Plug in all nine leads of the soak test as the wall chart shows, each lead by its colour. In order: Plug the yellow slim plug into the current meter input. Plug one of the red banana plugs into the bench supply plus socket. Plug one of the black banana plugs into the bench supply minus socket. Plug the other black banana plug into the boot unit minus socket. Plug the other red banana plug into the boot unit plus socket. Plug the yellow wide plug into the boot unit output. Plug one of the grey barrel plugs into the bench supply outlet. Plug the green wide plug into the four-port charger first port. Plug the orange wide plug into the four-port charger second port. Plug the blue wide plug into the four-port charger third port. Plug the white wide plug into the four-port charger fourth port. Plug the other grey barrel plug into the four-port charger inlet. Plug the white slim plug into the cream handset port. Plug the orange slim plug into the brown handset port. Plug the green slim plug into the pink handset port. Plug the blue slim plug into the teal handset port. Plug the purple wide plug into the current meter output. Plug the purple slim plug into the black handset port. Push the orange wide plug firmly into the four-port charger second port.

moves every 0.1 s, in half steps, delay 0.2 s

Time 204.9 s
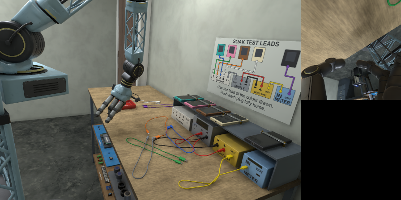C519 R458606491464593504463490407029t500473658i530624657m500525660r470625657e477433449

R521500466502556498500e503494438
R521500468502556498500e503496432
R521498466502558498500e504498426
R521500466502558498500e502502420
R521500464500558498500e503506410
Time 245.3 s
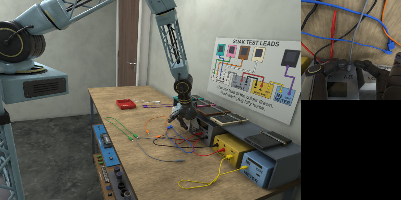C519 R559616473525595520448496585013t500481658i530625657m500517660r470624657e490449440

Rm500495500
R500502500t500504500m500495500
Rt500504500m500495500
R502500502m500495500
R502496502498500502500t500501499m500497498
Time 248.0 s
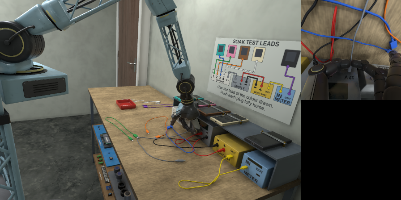C519 R561617474523596518449496586000t500488657i530613666m500510660r470613666e491451445

Rt500489502m500510501r500507494
R498498496t500489501m500505500
R495484492t500490502i500501499
R485466489t500490502
R467456491502506500500t500493502
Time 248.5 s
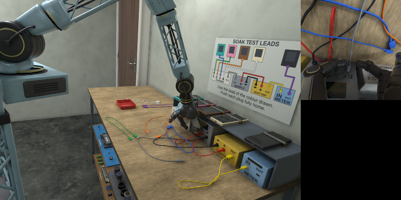C519 R560616474523596518448497586022t500476657i530625657m500522660r470624657e489449445

R448460498502516500500t500501500
R430472500502530500500t500504500
R420482500500540500500
R414490499500550498500t500503500
R414494499500556498500
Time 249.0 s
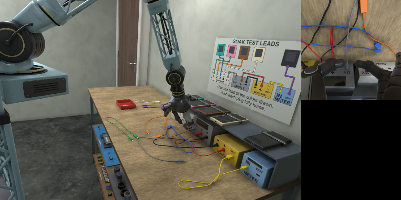C519 R546607472527595514466495594025t500474658i530624657m500522660r470625657e481437446

R418498497500558498500e463474555
R422500498500558498500e465480557
R424502498500560498500e467486566
R426500500498558498500e464488571
R426500500498558500500e462492573
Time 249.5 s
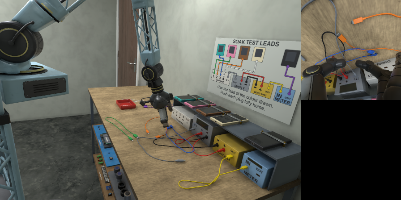C519 R527607471532595501513494599024t500475658i530624657m500523660r470625657e473431455

R424502498498558500500
R418506497498558498500
R414508499498558498500
R416510499498550500500
R422514500498540500500
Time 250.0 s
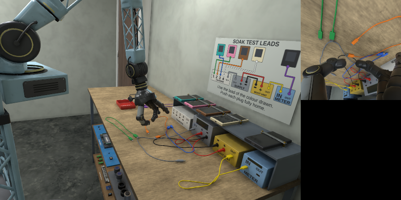C519 R504607470530594482566493575024t500475658i530624657m500523660r470625657e463429472

R436516499498528502500
R454514498498516502500
R474510500498508502500
R488506499
R498502500500500500500
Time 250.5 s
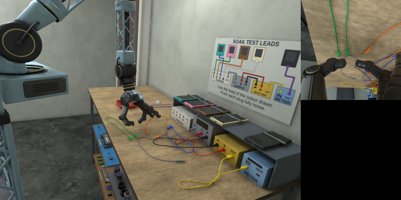C519 R490610469525594475581494558024t500475658i530624657m500523660r470625657e461430478

hold
hold
hold
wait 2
R500516496500496500500
R499534490502492500500
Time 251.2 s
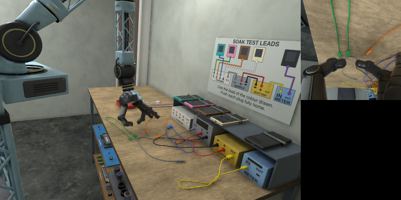C519 R489610469524594475582494558024t500475658i530624657m500523660r470625657e461431479

R499544488502492502500e545538490
R501542490500492502500e545540488
R500538496e539536491
R500532498e530532496
R498524498e522524498
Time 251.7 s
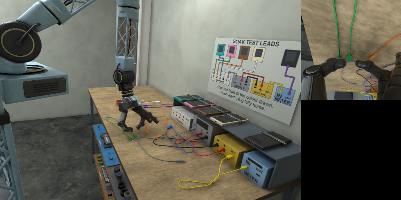C519 R489618467525594476578495562024t500475658i530624657m500523660r470625657e469438478

R500516498e514516497
R500510500e508510497
Re506506496
hold
hold
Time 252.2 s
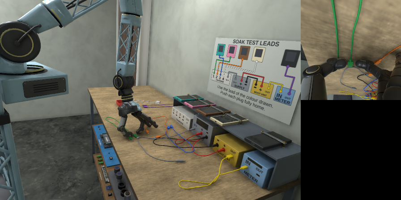C519 R489624467525594476578495563023t500476657i530624657m500523660r470625657e474443478

hold
Rt500498502
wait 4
R502504498t500502501m500497500
R502504498502502498500t500504501m500495500
hold
Rt500503500m500495500
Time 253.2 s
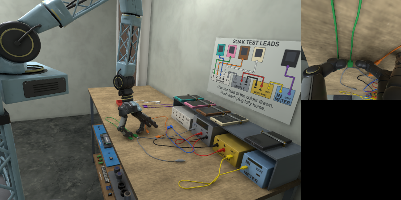C519 R489624467524594476578496562020t500478657i530625657m500521660r470625657e474443478

Rt500503501m500495500
Rm500495500
R502502498t500499501m500499500
Rt500501500i500497503m500495498r500497503
Rt500502499i500495505m500494497r500495505
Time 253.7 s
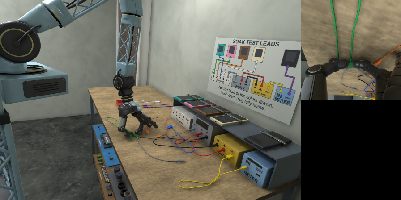C519 R489624467524594476579495562011t500482657i530625657m500516660r470625657e474443478

Ri500493506r500493506
Ri500493506r500492506
R500502500r500495504
R498498502i500493506r500494504
R494494505i500494505r500494504
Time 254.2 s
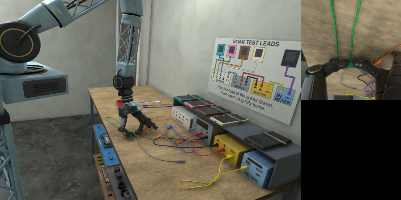C519 R489624467525594477579494562010t500482657i530621660m500515660r470617663e475443477

R491486511
R489480513t500503498i500496503m500495498r500495503
R491474511t500504498i500497502m500494498r500494504
R493474507t500505498i500496502r500492504
R496484504i500494504m500493497r500492504
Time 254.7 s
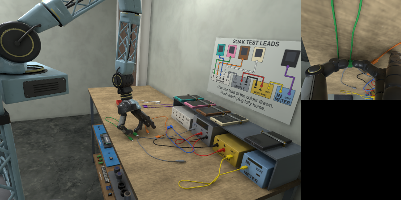C519 R487621469525594477578494562009t500482657i530614666m500514660r470609669e470439479

Rt500505498i500492505m500492496r500493504
R502500500i500492505r500494503
Ri500493504
Ri500494503r500497502
R500498504t500507496m500490494r500500501
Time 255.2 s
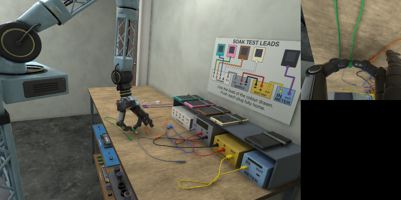C519 R487618470525594477578495562008t500482658i530606671m500514660r470598675e468437479

R498490520t500508496m500487493r500503499
R495482540t500509495r500504498
R491472559500498500500i500501499m500485492
R488468571498494500500t500510495
R490464577498486500500t500510494m500484491
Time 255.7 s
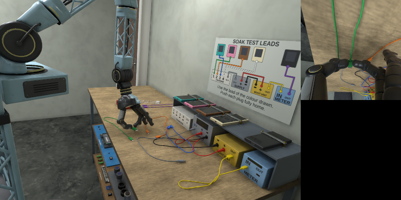C519 R486615476525594477578494562008t500482658i530600674m500514660r470599675e462434484

R491464582500476500500t500511494i500499500m500483490
R495462588500462502500i500498501r500499500
R501462590500452502500t500512493i500498501m500482489
R513468591500446500500i500497502m500481489r500497501
R525478588500444500500
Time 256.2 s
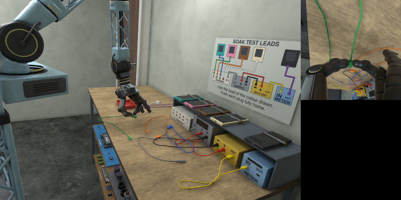C519 R484607495529594481566495575008t500482658i530600674m500514661r470600674e453428487

R538488579500444500500i500497502m500480488r500497501
R550494570500444500500
R561502561500442500500
R572508552502442500500
R583514541502444500500
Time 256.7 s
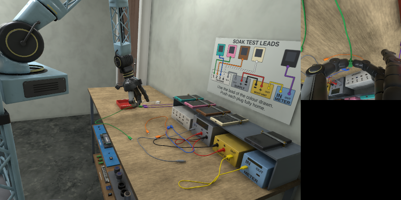C519 R491601517534594496522496598008t500482658i530596676m500514661r470596675e450427487

R590516523502446500500
R589518495502450500500i500499500r500499501
R585520467502458498500
R578522458502472498500
R569526467502484500500
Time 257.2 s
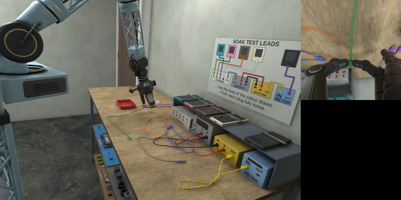C519 R514606525531594514468496595008t500482658i530595676m500514661r470595676e463434482

R559534493500492500500
R551534510
R541526515
R529514512
R515506507
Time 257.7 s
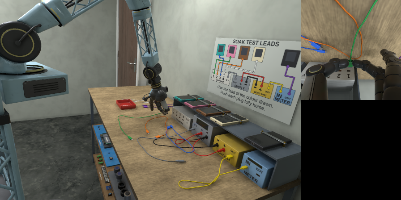C519 R529613522529594518458496590008t500482658i530594676m500514661r470595676e471442481

hold
hold
hold
hold
hold
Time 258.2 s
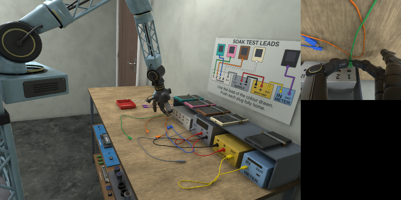C519 R533615523530594518458496591008t500482658i530594676m500514661r470595676e472445484

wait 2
R506500502
R512498505
R514498505
R512498505
R512498503
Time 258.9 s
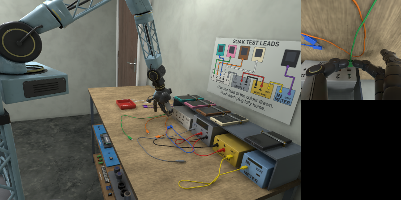C519 R534615524530594518458496591008t500482658i530594676m500514661r470595676e471445485

R512498505
R510500505
R510504505
R508506503
R508504503e499508508
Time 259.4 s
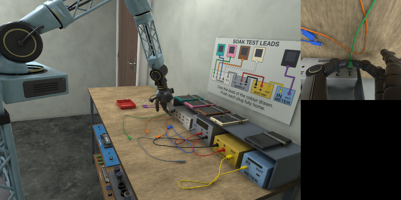C519 R538615525530594518458496591008t500482658i530594676m500514661r470595676e469447490

R510502505e497506510
R510498505e495504512
R512496505e493502513
R513494507e491502515
R513496507e493504513
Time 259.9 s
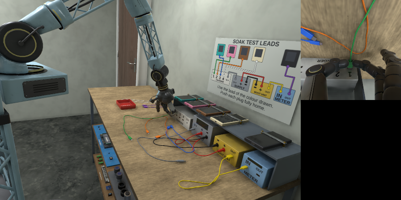C519 R539615525529594518458496591008t500482658i530594676m500514661r470595676e469448492

R514496505e493504511
Re495504510
hold
R506500502
hold
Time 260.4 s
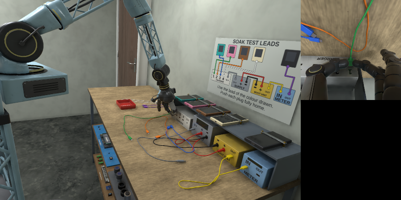C519 R540614526529594518458496591008t500482658i530594676m500514661r470595676e467448494

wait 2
R502500502t500509495m500486493
R500500502t500503498m500496498
Rt500499500m500501500
R496500500502500500500
R490504495506498504500t500499500m500502500
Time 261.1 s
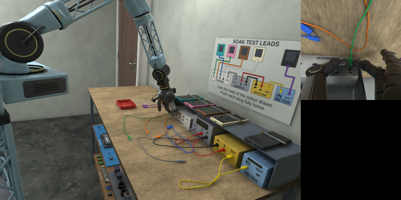C519 R541614526530594518458496591008t500482658i530594676m500513661r470595676e467448494

R485504491511496511500t500499500m500502500
R485508491513496513500t500496500m500504500
R491512493511496511500t500495500m500504500
R496510498507498507500t500498500i500511494r500511494
Rt500501500i500517491r500517491
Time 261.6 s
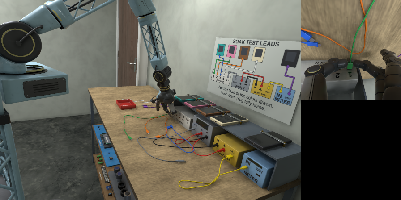C519 R538616525523594525457487589014t500479658i530595676m500517661r470595676e474448483

Ri500517490r500517490
Ri500515490m500500499r500516489
Ri500513490r500514490
Ri500510492r500510492
Ri500507495r500506495
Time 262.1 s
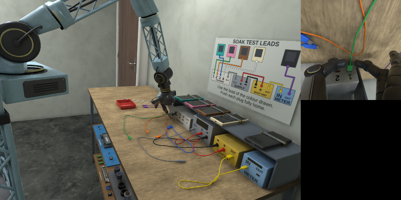C519 R537617525521594527457484589016t500479658i530616664m500519660r470616664e478449479

hold
hold
R500502502t500504499m500497500
R502506502t500505499m500495500
R502506502
Rt500504500m500495500
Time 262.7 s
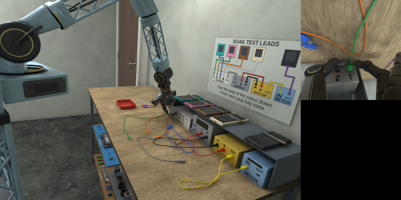C519 R538617525521594527457484589013t500481658i530625657m500517660r470625657e478449479

Rt500498500m500495500
R502498502m500495500
R502498502498498504500t500502499i500499501m500497498r500498501e479502538
R504494502498498506500t500506497i500495504m500495496r500494505e463502563
R506492504498498506500t500508496i500493506m500492494r500493506e470504554
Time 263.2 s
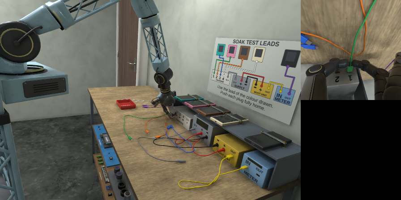C519 R538617526521594527457484589006t500482658i530625657m500511660r470625657e478449479

R510494503t500508496i500493506m500490494r500492506e484504529
R512498503t500507497i500492506r500492506
R512500505i500492506r500492506
R511498507i500492506r500492505
R514498505i500492505r500492505
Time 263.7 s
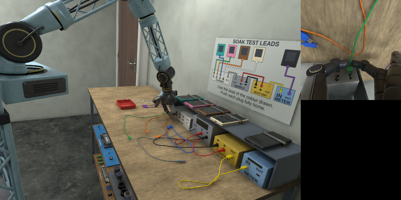C519 R538617526517595526456484588003t500484657i530616664m500510658r470615665e473450488

Ri500494504r500492505
Rr500492505
Ri500497502r500492504
hold
Ri500499500m500491496
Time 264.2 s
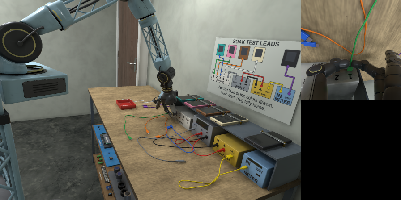C519 R539617526517595526456484588003t500484657i530606671m500510658r470603673e473451488

R510498505t500503499i500505496m500496498r500507497
R506498502t500496500i500512492m500505500r500517490
R504498500t500492501i500515489m500511501r500516490
R502498500t500492501i500514489m500512502r500516489
R498500498t500493502i500511491m500509502r500514489
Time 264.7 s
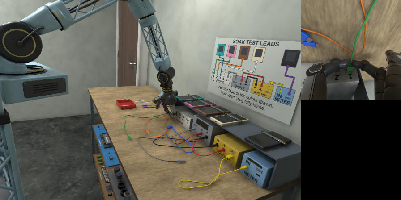C519 R539617526518595526456484588007t500482657i530612667m500513658r470608669e473450488

R496498496t500497501m500503501
R491484491t500499500
R481470488500502500500r500504496
R467466481500506500500
R462474477500512500500
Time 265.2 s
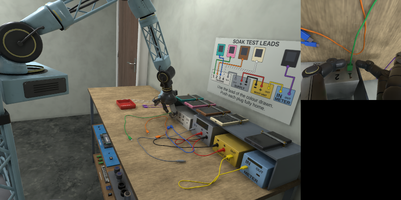C519 R538615525517595526456484588024t500475658i530625657m500523660r470622660e472449487

R460484473500524500500
R458488473498534500500
R456492472498546498500
R456494474498554498500
R460496469498558500500
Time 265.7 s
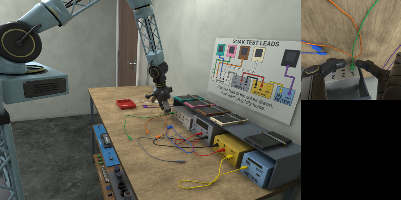C519 R529609519522595522471484595024t500475658i530625657m500522660r470622660e469439481

R460496475498558500500e483486507
R462498477496558500500e483490515
R466498473496558500500
R470498473496558500500
R472496476496558500500
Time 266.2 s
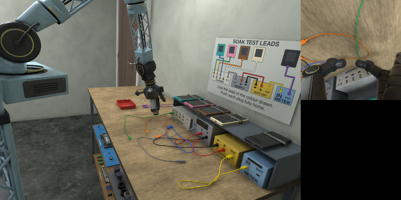C519 R518608511531595505527486595024t500475658i530625657m500522660r470622660e466434478

R478496472496558500500
R480498470498558500500
R484500469498556502500
R489498467496556502500
R495498465496558502500
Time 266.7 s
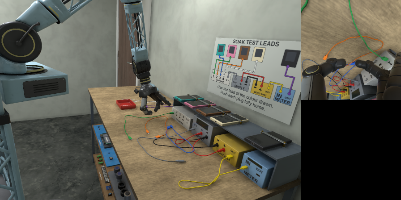C519 R512607504530595488569487572024t500475658i530625657m500522660r470622660e464434480

R499498466498558502500
R503500464498558502500e522512482
R507500464498558504500e524512482
R509500467498558504500
R513500467498558502500
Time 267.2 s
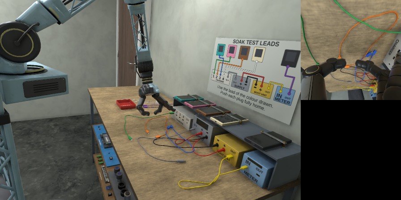C519 R511606494518595473596489527024t500475658i530625657m500522660r470622660e468435476

R515500463498558502500
R517500463500558504500
R517502463500558504500e527516466
R519502461500558502500
R521502460500556502500
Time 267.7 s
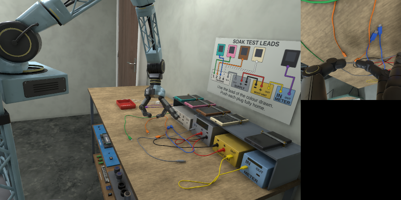C519 R514606484497594467595492469024t500475658i530625657m500522660r470622660e477440467

R524504456500556504500
R528508454500554504500e539526437
R530512456500550502500e543530421
R531512462502540502500e539530421
R526514472502528502500e531528434
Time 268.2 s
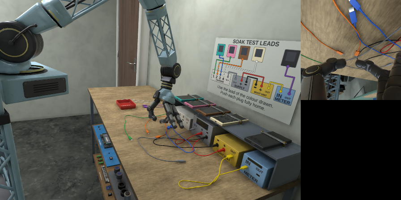C519 R520608473479594473568494427024t500475658i530625657m500522660r470622660e486446452

R517510485502516500500e522520456
R506504495500506500500e512512473
Re505506486
hold
hold
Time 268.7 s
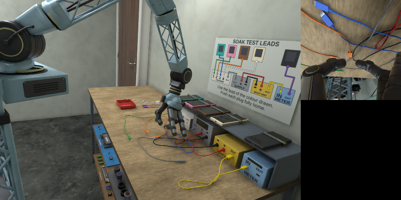C519 R524610469473594478553495415024t500475658i530625657m500522660r470622660e491450442

hold
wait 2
R492512497498496498500e504506498
R484524495494492496500e506512500
R480532494491488493500e504512520
R480534494489486491500
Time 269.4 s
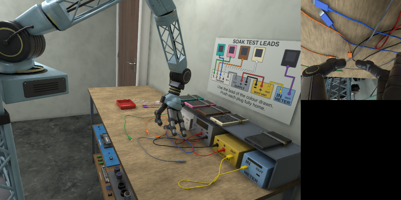C519 R523612468476594476555493417024t500475658i530625657m500522660r470622660e492452441

R486534497491488493500
R490532497494492496500
R498528498
R498522500
R498518500
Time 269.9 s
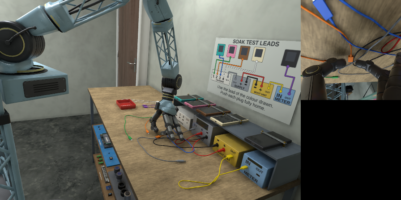C519 R520621467482593468561485423024t500475658i530625657m500522660r470622660e493455449

R500512500
R498506504
R495504508
R493502509
R491502511t500498502
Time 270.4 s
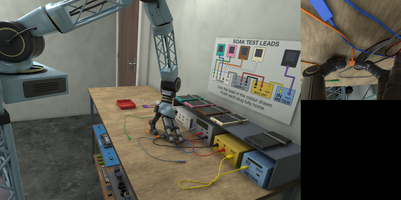C519 R520623467482593468562485423022t500477657i530625657m500522660r470622660e493457450

R491502511
R491502511
R496504506506500504500t500497503
R502504502509500509500
R506506498507500507500t500496503r500503497
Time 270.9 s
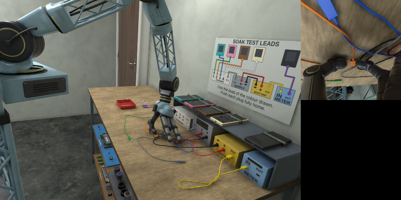C519 R518623470482593469562487422021t500478657i530625657m500522660r470622660e493457450

hold
Rt500497502r500505496
R500506502
Rr500503497
hold
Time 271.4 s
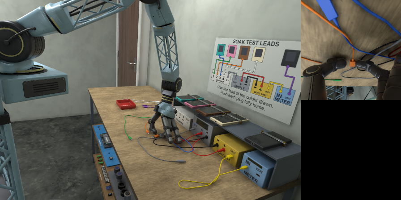C519 R518624470479594473562491422023t500476657i530625657m500522660r470623658e495458446

Rt500496503
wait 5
R506506500t500502501m500496500
R510504499500502500500t500504501m500495500
R508504499t500504500m500494499
Rt500504500m500494499
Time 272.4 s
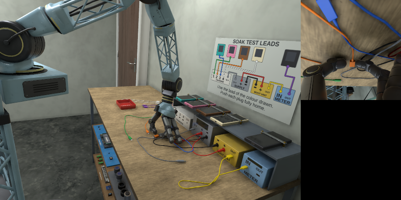C519 R519624470479594473562491422020t500477658i530625657m500521660r470625657e495458445

Rm500495500
Rt500503500m500495500
Rt500503500m500495500
Rt500501499i500499501m500496498r500499501
Rt500502499i500497502m500494497r500496503
Rt500503499i500497503r500495505
